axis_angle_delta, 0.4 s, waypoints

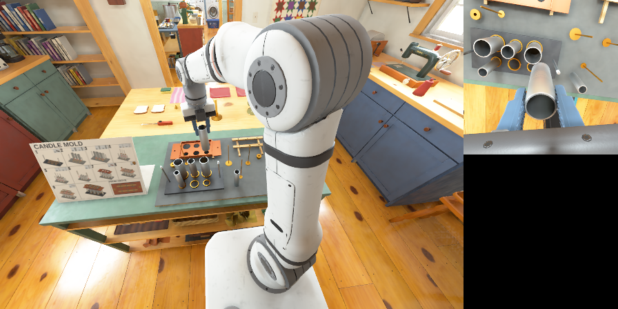R 487 197 335, 1 -1 -100, 22 -98 1, 35. Base. Head -7 49. Camera 1 141 739, 65 -8 -75, -12 -99 0

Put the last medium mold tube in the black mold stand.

position: -4.4 7.2 -3.9; rotation: 0.16 0.31 -0.94 1.8; gripper: 2.4
base: 0.0 0.0 0.0
head: 0.1 0.0
